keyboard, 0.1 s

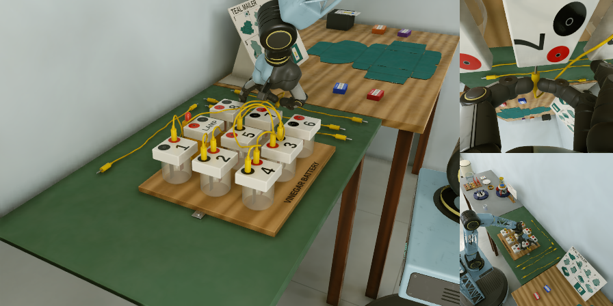R 130 488 1133, 11 86 51, -86 -17 48, 4, tips 0 -16 158, 30 94 176, 0 11 161, -30 95 176. Base. Camera 598, 0 50 87, 100 0 0

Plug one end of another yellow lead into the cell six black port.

> a2 r4 s4 x4
